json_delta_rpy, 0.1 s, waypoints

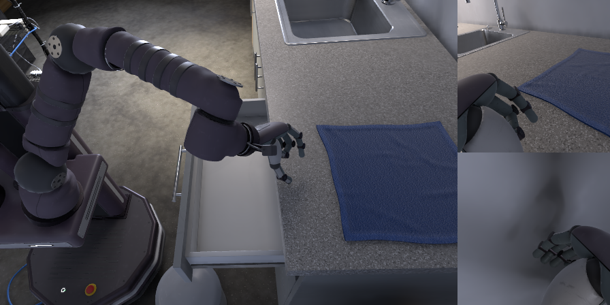R 375 -56 1156, 29 95 -9, 86 -30 -41, 114, tips 15 -24 137, 21 109 141, 4 109 141, -13 110 136, -28 111 118. L 103 848 959, 17 49 -86, 86 -50 -11, 38, tips 15 -4 140, 15 -79 141, 6 -35 80, -9 -32 70, -22 -32 63. Camera 466 734 1489, -61 -6 -79, 0 100 -7

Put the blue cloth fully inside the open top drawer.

{"right": {"position": {"x": 0.9, "y": -0.3, "z": -0.3}, "rotation": {"roll": 0.1, "pitch": 0.0, "yaw": 0.0}}, "left": {"position": {"x": 2.0, "y": 117.4, "z": 0.2}, "rotation": {"roll": 5.9, "pitch": -10.2, "yaw": 3.0}, "thumb": {"thumb_x": 0.0, "thumb_y": 0.1, "thumb_z": 0.0}, "index": {"index_x": 0.0, "index_y": -0.1, "index_z": 0.0}, "middle": {"middle_x": 0.0, "middle_y": 0.0, "middle_z": 0.1}, "ring": {"ring_x": 0.0, "ring_y": -0.5, "ring_z": -1.1}, "little": {"little_x": 0.0, "little_y": 0.0, "little_z": 0.1}}}
